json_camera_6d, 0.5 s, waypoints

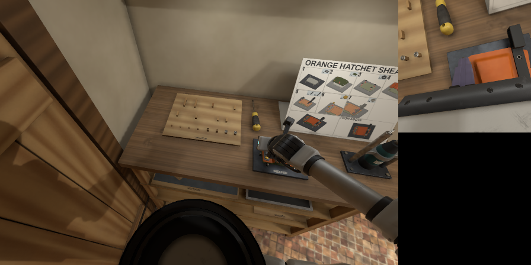R 267 43 701, 12 -1 99, 98 16 -12, 0. Base. Camera 640, 0 -61 -79
{"arm": {"position": [0.267, 0.043, 0.701], "rotation": [0.154, -0.988, -0.024, 0.981, 0.155, -0.120], "gripper": 0.000}, "base": [0.000, 0.000, 0.000]}

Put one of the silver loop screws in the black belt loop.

{"arm": {"position": [0.265, 0.033, 0.689], "rotation": [0.138, -0.990, -0.014, 0.983, 0.138, -0.120], "gripper": 0.000}, "base": [0.000, 0.000, 0.000]}
